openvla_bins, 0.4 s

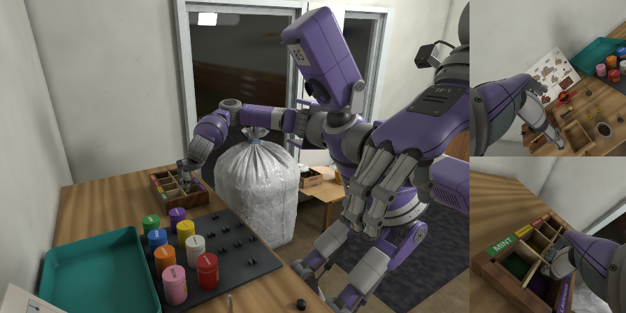R -186 123 1034, 1 92 39, -61 -30 73, 1, tips 16 39 124, 21 55 126, 4 53 125, -12 51 122. L 181 56 311, 3 93 36, 93 -16 34, 96, tips 15 12 123, 21 -106 124, 4 -106 125, -13 -107 122. Base. Camera 528, -3 -93 -36

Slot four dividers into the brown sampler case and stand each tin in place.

128 128 128 128 128 128 19 128 123 129 128 133 129 128 131 128 128 132 128 128 128 128 128 128 128 255 128 128 128 128 128 128 128 128 128 128 128 128 128 128 128
